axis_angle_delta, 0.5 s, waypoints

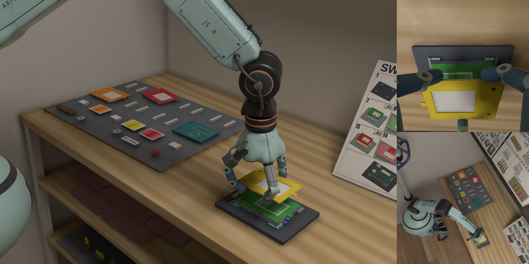R 377 -435 69, 9 -3 -100, 50 86 2, 84, tips 0 -37 137, 33 16 137, -67 38 147. Base. Camera -264 -878 580, 64 62 -44, 70 -71 2

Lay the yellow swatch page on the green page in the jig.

position: 0.2 0.0 -1.5; gripper: 7.0; thumb: 0.0 0.2 -0.1; index: -0.3 0.2 0.0; middle: 1.3 -0.9 0.4
